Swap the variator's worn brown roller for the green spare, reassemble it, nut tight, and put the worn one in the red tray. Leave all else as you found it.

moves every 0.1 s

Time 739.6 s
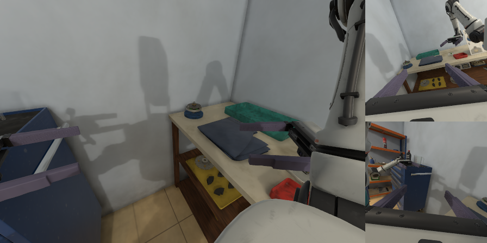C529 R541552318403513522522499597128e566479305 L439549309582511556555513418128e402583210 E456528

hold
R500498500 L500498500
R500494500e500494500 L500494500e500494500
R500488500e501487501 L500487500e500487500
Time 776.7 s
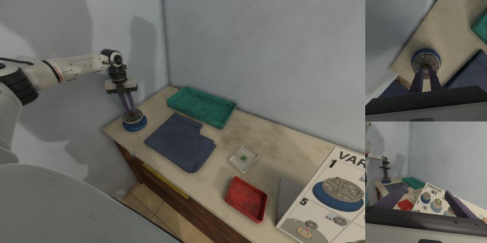C544 R601545221489513598599499511128e597473194 L431609382500600500595500532018e400535314 E526544

L500500501500446500500
L500500501500446500500
L500500501500446500500
L500500501500446500500
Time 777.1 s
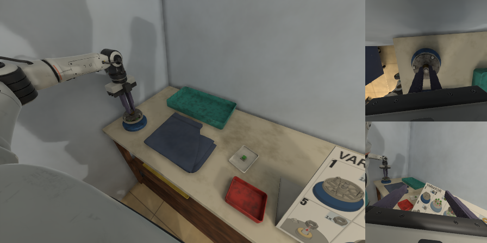C544 R601545221489513598599499511128e597473194 L431609382500600500540500592018e400535314 E526544

L499500501500446500500e500495499
L499500501500447500500
L500500501500452501500
L500500500500459501510
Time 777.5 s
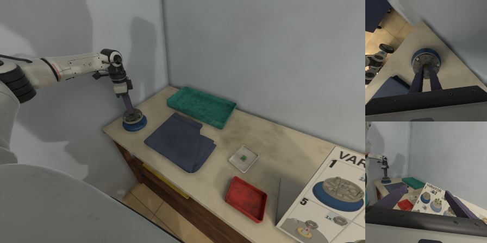C544 R601545221489513598599499511128e597473194 L431609382500600500462500593018e400534314 E526544

L500500500500476500509
L499500500500492500500
hold
L500500500500503500500
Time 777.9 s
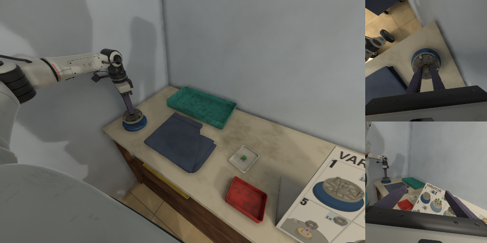C544 R601545221489513598599499511128e597473194 L431609382500600500443500582027e400534314 E526544

L500500500500518500500
L500500500500535500500
L500500500500546500500
L500500500500552500500
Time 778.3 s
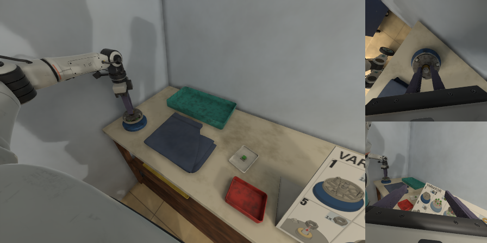C544 R601545221489513598599499511128e597473194 L431609382500600500486500599027e400534314 E526544

L500500500500554500500
L500500500500554500500
L500500500500554500500
L500500500500554500500e500498499
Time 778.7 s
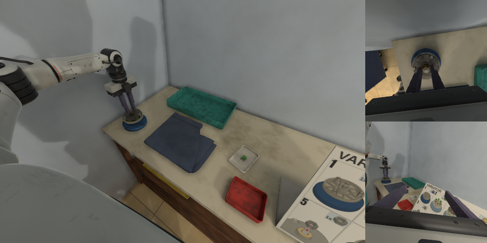C544 R601545221489513598599499511128e597473194 L431609382500600500564500577027e400535314 E526544

L500500500500554500500
L500500500500554500500
L500500500500553500500
L500500500500553500500
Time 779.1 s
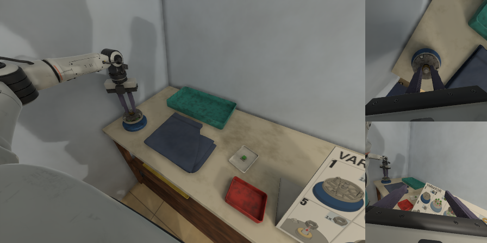C544 R601545221489513598599499511128e597473194 L431609382500600500600500504027e401535314 E526544

L500500500500554500500
L500500500500554499500e499497498
L500500500500554499500
L500500500500554500500
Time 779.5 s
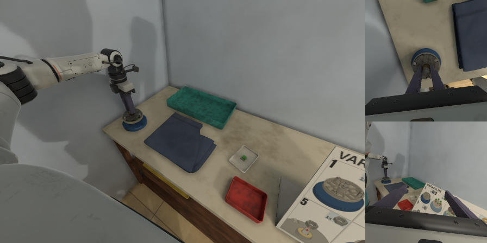C544 R601545221489513598599499511128e597473194 L431609382500600500570500429027e400534314 E526544

L500500500500554500500
L500500500500554500500
L500500500500554500500
L500500500500554500500
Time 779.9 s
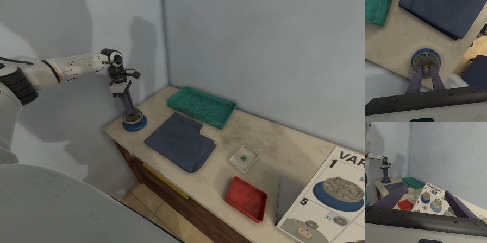C544 R601545221489513598599499511128e597473194 L431609382500600500494500400027e400535314 E526544

L500500500500553500500
L500500500500553500500e500497499
L500500500500554500500
L500500500500553500500
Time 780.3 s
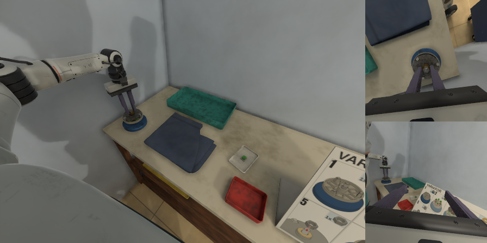C544 R601545221489513598599499511128e597473194 L431609382500600500422500437027e400535314 E526544

L500501500500549500500
L500500500500541500500
L500500500500524500500
L500500500500508500500
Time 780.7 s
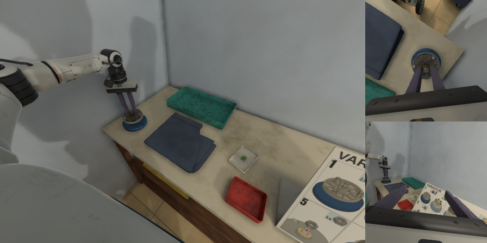C544 R601545221489513598599499511128e597473194 L431609382500600500400500491027e400536314 E526544

hold
L500500500500500501480
hold
hold
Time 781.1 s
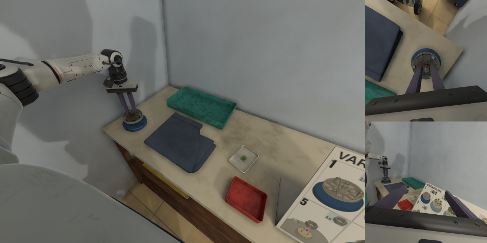C544 R601545221489513598599499511128e597473194 L431609382500600500400500492019e400536314 E526544

hold
hold
hold
L500500500500482500500
L500499500500463500500
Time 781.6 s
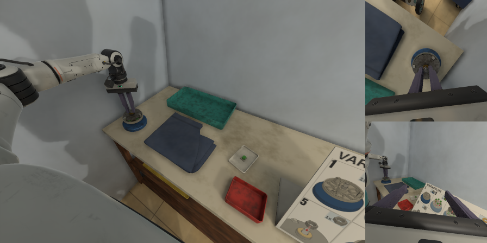C544 R601545221489513598599499511128e597473194 L431609382500600500402500481018e400536314 E526544

L500499500500453500500
L500500500500448500500e501496499
L500500500500447500500
L500500500500446500500
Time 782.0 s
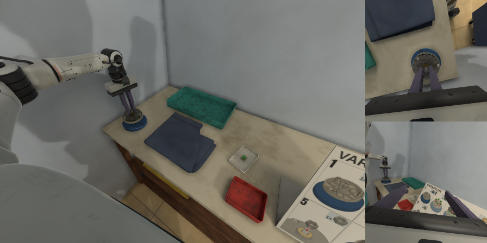C544 R601545221489513598599499511128e597473194 L431609382500600500443500418018e401535314 E526544

L500500500500446500500
L500499500501446500500
L500499500501446500500
L500499500500446500500
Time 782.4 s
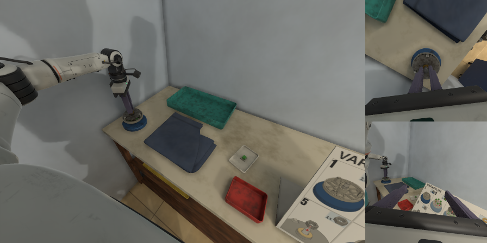C544 R601545221489513598599499511128e597473194 L431609382500600500523500403018e400535314 E526544

L500499501500446500500
L500499501500446500500e500498499
L500499501500446500500
L500499501500446500500
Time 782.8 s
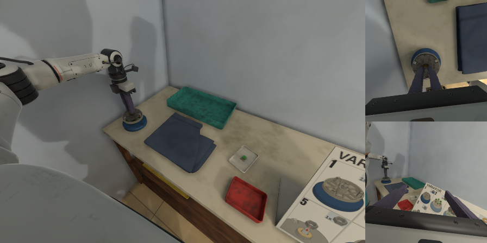C544 R601545221489513598599499511128e597473194 L431609382500600499587500451018e400535314 E526544

L500499501501446500500
L500500501500446500500e500497499
L500500501500446500500
L500500501500446501500
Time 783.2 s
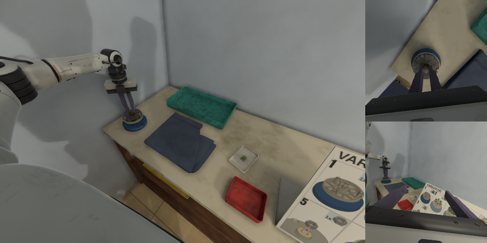C544 R601545221489513598599499511128e597473194 L431609382500600500595500532018e400535314 E526544

L500500501500447501500
L500499501500447500500
L500499501500446500500
L500499501500446501500
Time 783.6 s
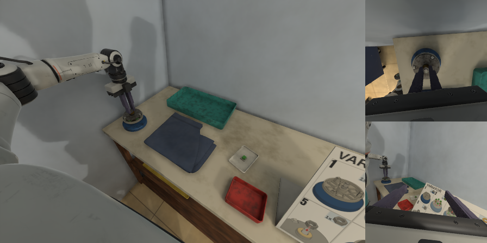C544 R601545221489513598599499511128e597473194 L431609382501600500540500592018e400535314 E526544

L500499501500446501500e501495499
L500499501500447500500
L500500501500451500500
L500500500500459500510
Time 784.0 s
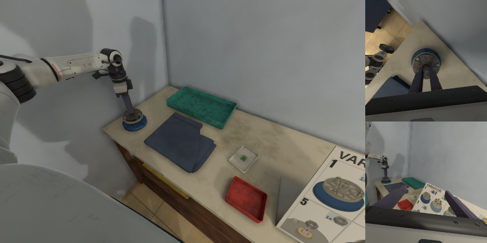C544 R601545221489513598599499511128e597473194 L431609382500600500462500593018e400534314 E526544

L500500500500476500509
L500500500500492500500
hold
hold
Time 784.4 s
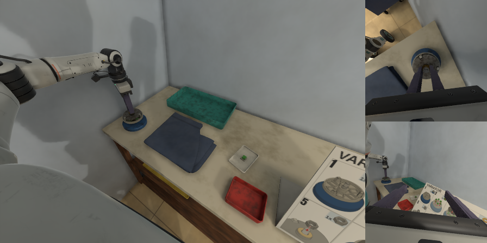C544 R601545221489513598599499511128e597473194 L431609382500600500443500582027e400534314 E526544

hold
L500500500500503500500
L500500500500518500500
L500500500500535500500
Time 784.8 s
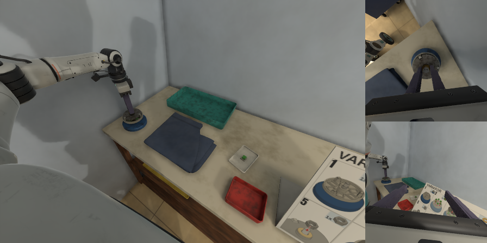C544 R601545221489513598599499511128e597473194 L431609382500600500454500589027e400534314 E526544

L500500500500546500500
L500500500500551501500
L500500500500553501500
L500500500500554500500e501498501
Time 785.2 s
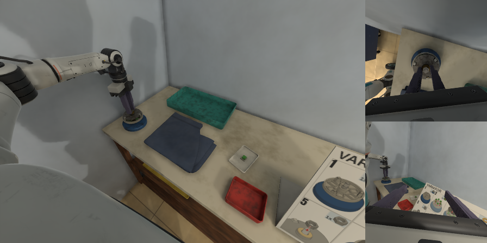C544 R601545221489513598599499511128e597473194 L431609382500600500527500596027e400535314 E526544

L499500500500554500500
L500500500500554500500
L500500500500554500500
L500500500500554500500
